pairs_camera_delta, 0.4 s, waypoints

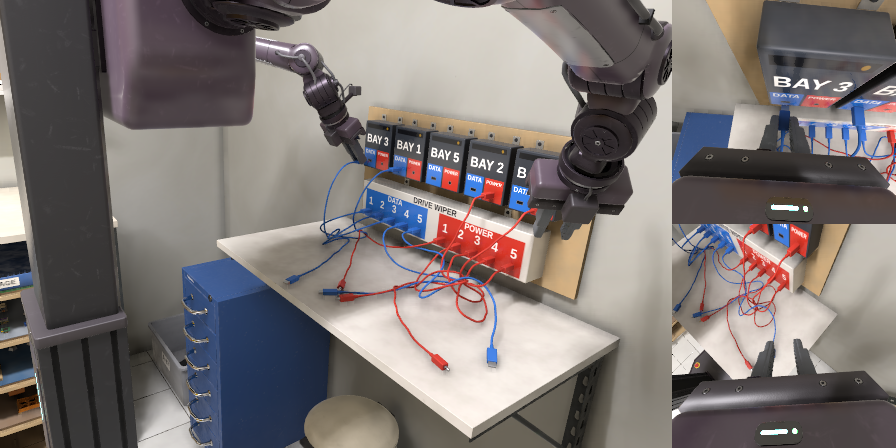R 309 7 703, 5 56 83, 99 9 -13, 27. L 59 -170 1266, 45 66 60, 59 29 -75, 15. Base. Camera 453, 5 -95 -31

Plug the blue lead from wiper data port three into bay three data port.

R: position x=-1 y=+0 z=-1 rotation rx=+0.1 ry=+0.0 rz=+0.0 | L: position x=+12 y=-4 z=+8 rotation rx=+0.0 ry=+0.0 rz=+0.0 grip=-15 | base forward=+0 left=+0 turn_left=+0.0
